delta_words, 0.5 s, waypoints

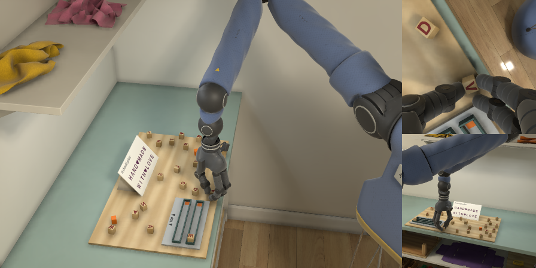R 43 1085 1243, 3 100 -1, 71 -3 -70, 11, tips 0 -16 177, 15 18 178, -15 16 178. Base. Camera 1920, 0 57 82, 100 -1 0

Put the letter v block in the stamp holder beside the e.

R left 2 up 22 near 6 ccw 8 close 11t500508496i500492497m500496498 B500500500
